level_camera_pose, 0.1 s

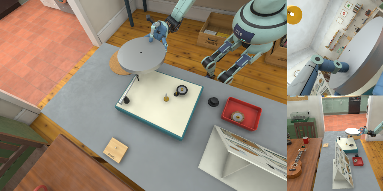R -39 413 516, -50 -35 -79, -19 94 -29, 136, tips 0 21 117, 86 60 132, -83 59 133. Base. Camera 625, -13 87 47, 99 15 0
R490603379450465421481594471136t500500500i500500500m500500500 B500500500

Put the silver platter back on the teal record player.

R496603369451464421481593470121t500511475i494487508m505487507
